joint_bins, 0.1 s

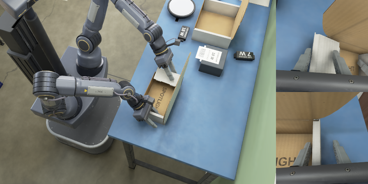R joints -35 22 -13 101 -55 38 53, 561 -123 26, 66 -9 -75, 0 -99 12, 47. L joints -1 16 15 96 -14 32 26, 564 107 69, 60 -37 -71, -1 -89 45, 47. Torso joints 290. Base. Camera 676 -559 1197, -19 41 -89, 93 36 -3

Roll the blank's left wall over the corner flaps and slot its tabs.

128 128 128 128 128 128 128 108 115 132 120 126 109 135 141 108 128 128 128 128
